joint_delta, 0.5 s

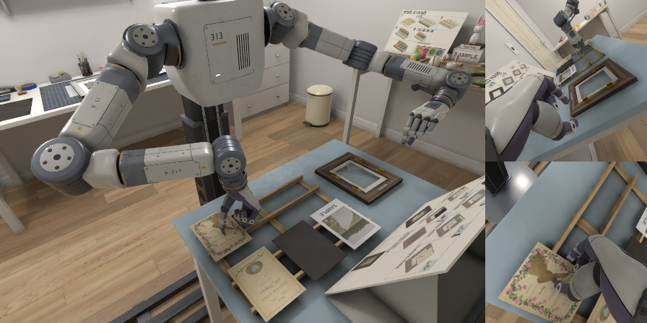R joints 46 52 -73 121 61 -81 -24, 367 -209 28, -1 -51 -86, 1 86 -51, 19, tips 15 23 124, 15 70 125, 7 44 74, -10 40 66, -22 39 60. L joints 41 58 -43 58 129 -94 -103, 497 391 98, -1 -42 -91, 2 91 -42, 18, tips 15 -24 124, 15 -70 125, 7 -43 74, -10 -40 66, -22 -39 59. Torso joints 726. Base. Camera 813 -448 571, -69 45 -57, 59 80 -7

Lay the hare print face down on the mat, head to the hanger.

R514475487499482453526491t500508500i500495500m500500500r500500500l500500500 L500500500500500500501499t500500500i500501500m500500500r500500499l501500500 B500500500
